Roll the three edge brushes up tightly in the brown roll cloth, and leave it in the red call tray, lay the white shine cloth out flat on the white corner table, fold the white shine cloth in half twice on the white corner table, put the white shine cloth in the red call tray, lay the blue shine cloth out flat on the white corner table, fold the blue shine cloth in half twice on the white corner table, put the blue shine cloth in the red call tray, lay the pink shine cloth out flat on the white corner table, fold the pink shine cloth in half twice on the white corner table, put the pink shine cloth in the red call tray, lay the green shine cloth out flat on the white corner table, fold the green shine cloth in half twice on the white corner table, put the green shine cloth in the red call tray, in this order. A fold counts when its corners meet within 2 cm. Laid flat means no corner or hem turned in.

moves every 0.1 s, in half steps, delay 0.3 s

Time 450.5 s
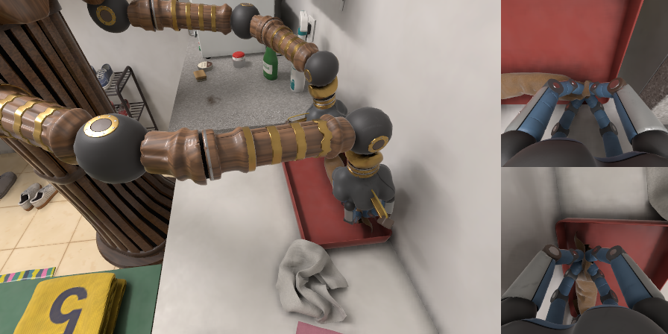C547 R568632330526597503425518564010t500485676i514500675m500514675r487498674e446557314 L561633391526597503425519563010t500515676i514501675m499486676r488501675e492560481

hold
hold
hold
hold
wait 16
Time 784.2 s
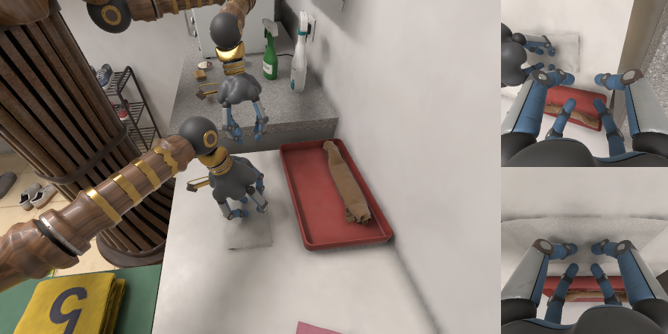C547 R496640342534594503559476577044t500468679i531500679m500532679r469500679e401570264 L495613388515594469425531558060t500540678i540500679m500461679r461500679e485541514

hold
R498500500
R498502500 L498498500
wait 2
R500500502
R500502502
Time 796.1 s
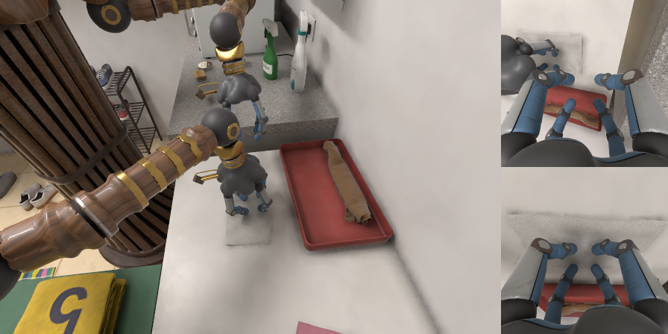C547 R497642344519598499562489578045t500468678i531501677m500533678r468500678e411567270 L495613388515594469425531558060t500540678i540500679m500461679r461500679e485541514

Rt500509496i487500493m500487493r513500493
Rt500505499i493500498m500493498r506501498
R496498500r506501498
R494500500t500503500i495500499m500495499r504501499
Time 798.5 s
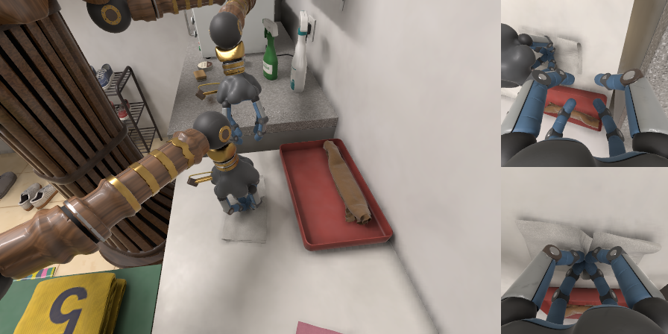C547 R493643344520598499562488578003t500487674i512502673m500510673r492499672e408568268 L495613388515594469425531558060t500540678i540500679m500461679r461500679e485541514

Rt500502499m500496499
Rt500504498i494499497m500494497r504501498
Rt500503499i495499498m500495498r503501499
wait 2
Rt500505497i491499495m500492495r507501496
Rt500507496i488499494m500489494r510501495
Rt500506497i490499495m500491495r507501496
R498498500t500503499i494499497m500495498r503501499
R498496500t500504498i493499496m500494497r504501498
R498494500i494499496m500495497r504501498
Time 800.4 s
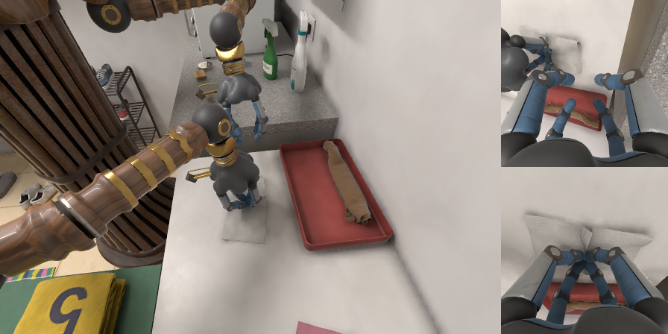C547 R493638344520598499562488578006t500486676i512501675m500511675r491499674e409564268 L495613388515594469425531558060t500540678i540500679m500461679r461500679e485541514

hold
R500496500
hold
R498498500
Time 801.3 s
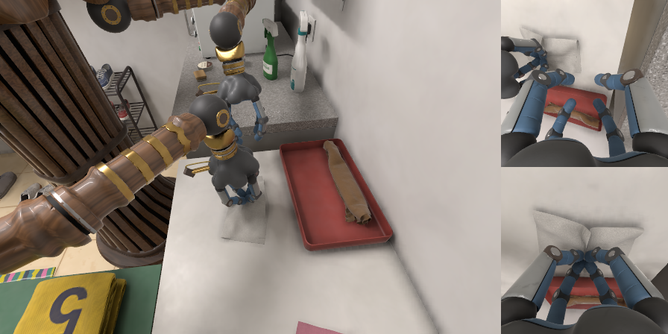C547 R493634344520598499562488578006t500486676i512501676m500511675r491499674e409562267 L495613388515594469425531558060t500540678i540500679m500461679r461500679e485541514

R498516502500500502500
R498518502
R498518502502500500500
R498516500
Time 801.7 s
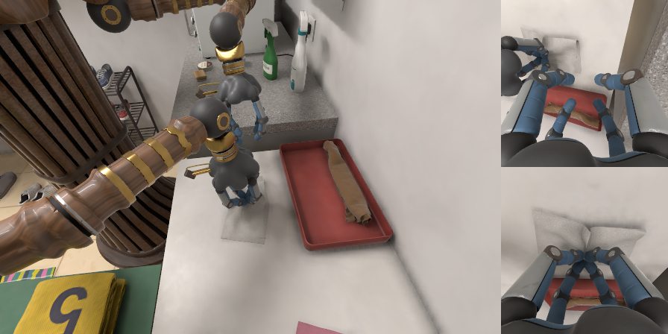C547 R493636344519598499562489578006t500486676i512501676m500511675r491499674e409564268 L495613388515594469425531558060t500540678i540500679m500461679r461500679e485541514

R500514498
R500510500
R500508502
R502504502t500502499i497499498m500497499r501501500
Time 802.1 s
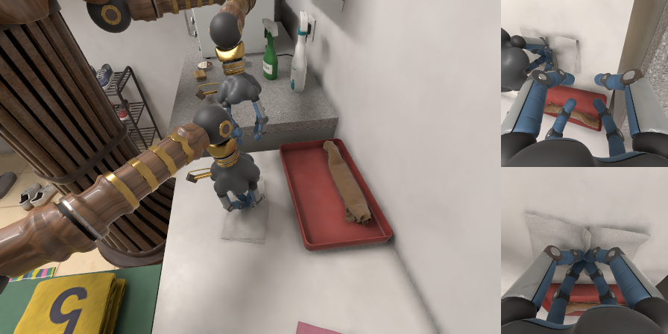C547 R493641344519598500562488578006t500486676i512501676m500511675r491499674e408567268 L495613388515594469425531558060t500540678i540500679m500461679r461500679e485541514

R504502500t500497501i504499501m500504502r494501503
R504500500t500491502i510499503m500511503r487501504
R502498502t500493502m500509503r490501504e506496504
R500496502t500492501i510500502m500511502r489500502e506494504
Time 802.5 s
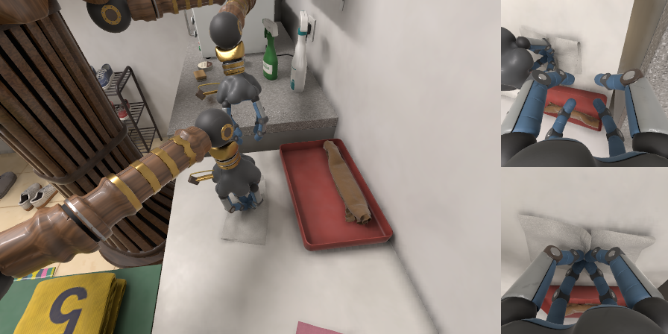C547 R494642344519598500562488578008t500485677i513500676m500512676r489499675e409567269 L495613388515594469425531558060t500540678i540500679m500461679r461500679e485541514

R502496500t500497501i504500501m500505501r495500501
R502498500t500494500i507500500m500507500r493500500
R502498500t500498500i503500500m500503500r496500500
R502498502t500494500i506500500m500506500r494500500
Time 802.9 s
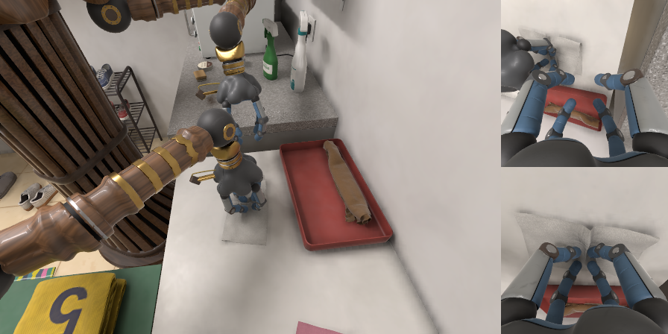C547 R495642344519598500562488578028t500476679i524500678m500524679r477500678e410566269 L495613388515594469425531558060t500540678i540500679m500461679r461500679e485541514

R502498502t500497500i503500500m500503500r497500500
R502498500t500494500i506500500m500506500r494500500
R502498500t500498500i503500500m500503500r497500500
R502498502t500495500i506500500m500506500r494500500
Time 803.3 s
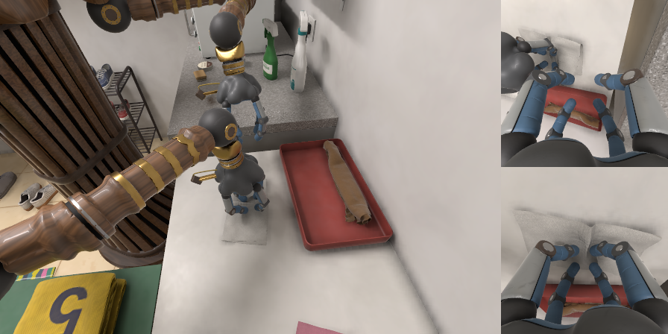C547 R496642344519598500562488578039t500471679i529500678m500529679r471500678e410566269 L495613388515594469425531558060t500540678i540500679m500461679r461500679e485541514

R502496502t500497500i504500500m500503500r497500500
R502496500t500494500i506500500m500506500r494500500
R502498500t500497500i503500500m500503500r497500500
R502498502t500495500i506500500m500506500r494500500
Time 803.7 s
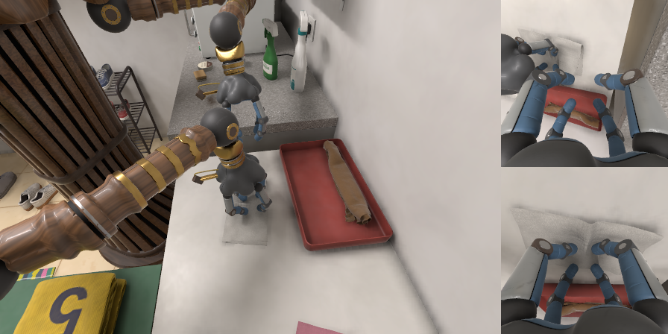C547 R497641344519598500562488578048t500466679i534500678m500534678r466500678e411566270 L495613388515594469425531558060t500540678i540500679m500461679r461500679e485541514

R502498502i504500500m500504500r496500500
R502498502t500495500i506500500m500506500r494500500
R502498500i503500500m500503500r497500500
R502498500t500495500i505500500m500505500r495500500
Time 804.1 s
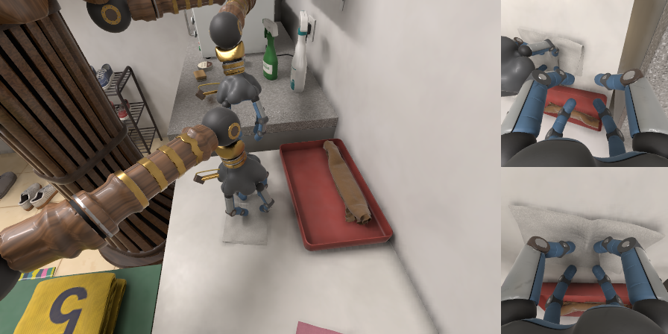C547 R498641344519598500562488578059t500461679i539500678m500539678r461500678e411566270 L495613388515594469425531558060t500540678i540500679m500461679r461500679e485541514

R502498500i504500500
R502496502t500495500i506500500m500506500r494500500
Ri505500501
R500498500
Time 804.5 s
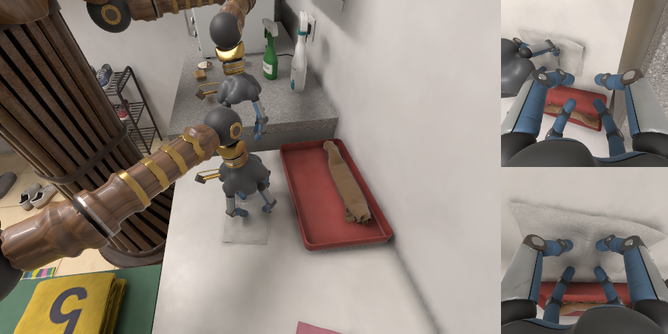C547 R498641344519598500562488578069t500455679i544500678m500544678r456500678e412566271 L495613388515594469425531558060t500540678i540500679m500461679r461500679e485541514

hold
R498498500
R498496500
R498490498
R496484494
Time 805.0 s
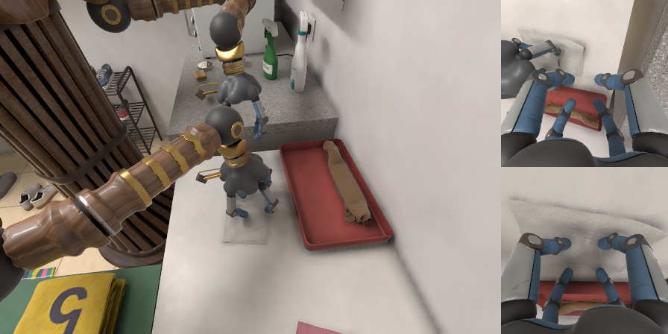C547 R499641344519598500562488578077t500452679i548500679m500548679r452500678e412566271 L495613388515594469425531558060t500540678i540500679m500461679r461500679e485541514

R493476491
R491468489
R491466489e495480492
R493468491e498480494
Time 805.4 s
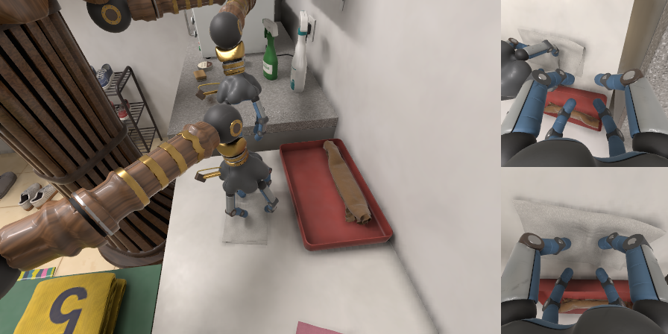C547 R498638343519598500562488578077t500452679i548500679m500548679r451500678e411565270 L495613388515594469425531558060t500540678i540500679m500461679r461500679e485541514

R493472493e498488496
R493478493e498490496
hold
R498496500
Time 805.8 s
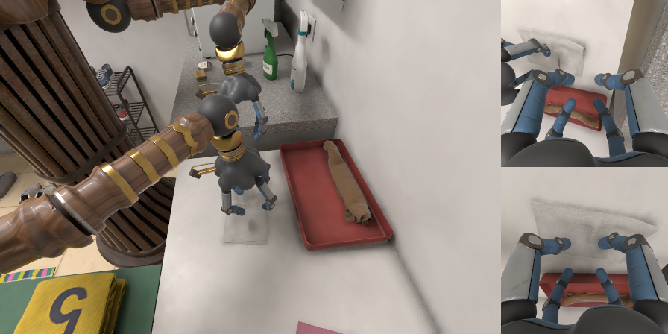C547 R497631341519598500562488578077t500452679i548500679m500548679r451500678e410561268 L495613388515594469425531558060t500540678i540500679m500461679r461500679e485541514

hold
hold
R500500496502498500500t500502500i497500500m500498500r502500500 L502502496t500498501i497500500m500503500r503500500
R503500492506498500500t500508500i492500500m500492500r507500500 L505508490500500498500t500493501i491500500m500509500r509500500
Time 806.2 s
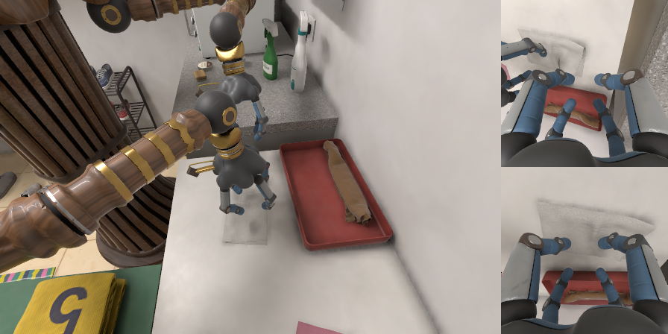C547 R497630341519598500562488578077t500452679i548500679m500548679r451500678e409560267 L495613388515594469425531558060t500540678i540500679m500461679r461500679e485541514

R505502488508500499500t500511500i488500500m500489500r511500500 L507512483502500496500t500488500i487500500m500512500r512500500
R507502485508500497500t500511500i488500500m500489500r511500500 L510512479502498494500t500497499i496500499m500504499r504500499
R507500483508500497500t500511500i488500500m500488500r511500500 L514514477502498494500t500491496i487500494m500513494r513500494
R509500481510500497500t500511500i489500500m500488500r511500500 L514516475502500494500t500496500i497500500m500503500r503500500
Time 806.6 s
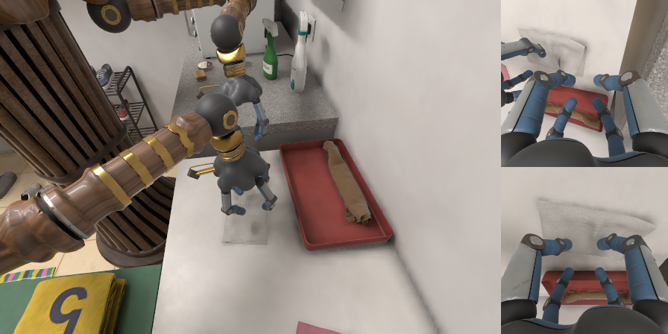C547 R498630339519598503561485578064t500459679i542500679m500542679r457500679e407561266 L496615386516594469425532558046t500533679i533500679m500468679r467500679e486542511

R511502481510498497500t500504500i494500500m500495500r510500500 L514518473502500494500t500493498i490500497m500510497r510500497
R510504479510498497500t500504500i495500500m500495500r505500500 L518520472502498494500t500489495i484500492m500516492r516500492
R510502479512500497500t500501500i497500499m500498499r501500499 L518520470502498494500t500502501i502500501m500498501r498500501e513508463
R510502479514500497500t500506498i491500496m500491497r506500497 L518520470501498492500t500499500i498500500m500502500r502500500e513506461
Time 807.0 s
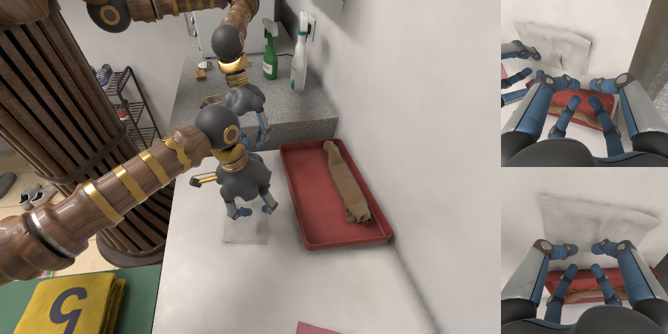C547 R500631335521597510561479577039t500471679i529500679m500530679r470500679e403565264 L500618380520594471426534558031t500526678i525500677m500475677r475500677e489544504

R510504479512500497500t500501500i497500499m500498500r502500500 L516522471501500492500t500506504i511500506m500489506r489500506e511508461
R510504479512498495500t500504498i493500497m500494497r507500497 L518522470502500494500t500500501i500500501m500500501r500500501
R511504481512498495500t500498501i504500502m500502502r498500502 L518522470500498494500t500503502i506500503m500494503r494500503
R509504481510500497500e490514499 L516522473500498494500
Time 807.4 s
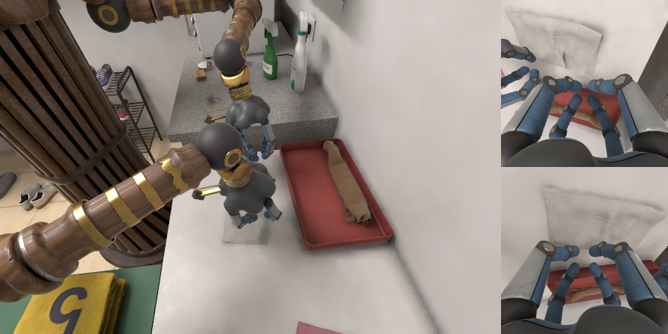C547 R503632331522596519560471575030t500475678i523500677m500524677r475500677e399569262 L504624373525593473427536558025t500524677i520500676m500480676r479500676e491545496

R509504483508500497500e494510500 L514522477502500494500
R507504485508498497500 L512520479502500494500
R507506487508500497500 L511520481
R505504492506500498500 L507518483500500496500m500499500
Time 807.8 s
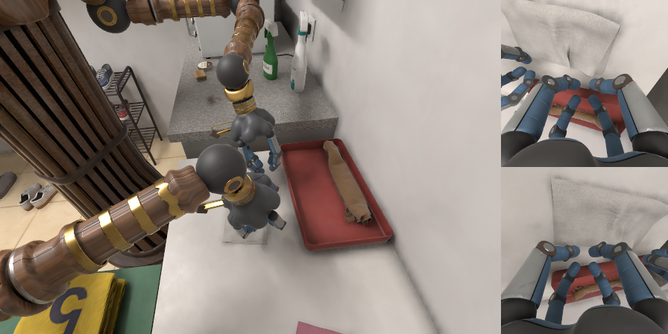C547 R506633327524593527558464573033t500473679i526500679m500526679r473500679e395572261 L509629367528592474428539558033t500527679i526500679m500474679r474500679e492548488

R504504496504500500500 L505516490
R502506498502500500500 L504516494
R500508500 L500516496500500498500
R498510500 L500514498
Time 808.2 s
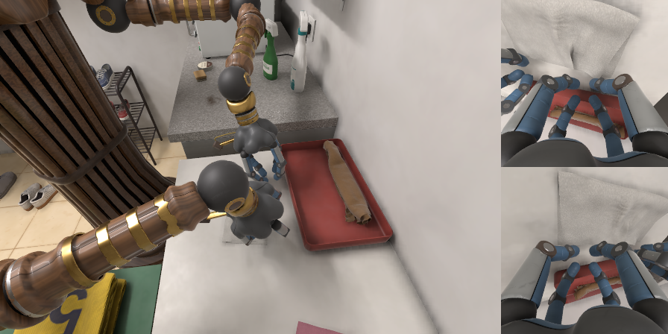C547 R507634324525592531558460571033t500473679i526500679m500526679r473500679e394575261 L511633363531592474429540558034t500527679i526500679m500474679r474500679e493551484

R498510502 L500512500
R498512502 L498512502e500508498
R498512502 L498512502e500508496
R498512502 L498510500e500510496
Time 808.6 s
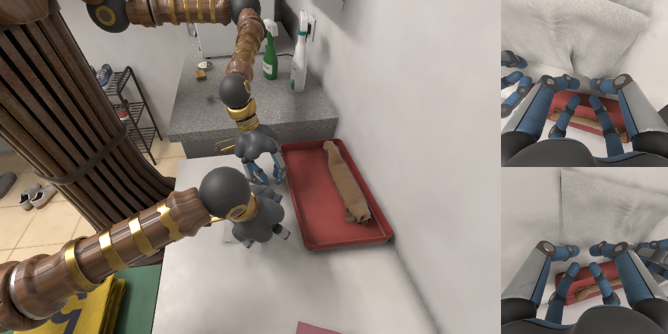C547 R507637324525591532557460571033t500473679i526500679m500526679r473500679e393577261 L511637362532591475429541558034t500527679i526500679m500473679r474500679e493553482

R498510502 L498508500e500508496
R498506502 L498506500e500506498
R498502502 Le500506498
L498500502
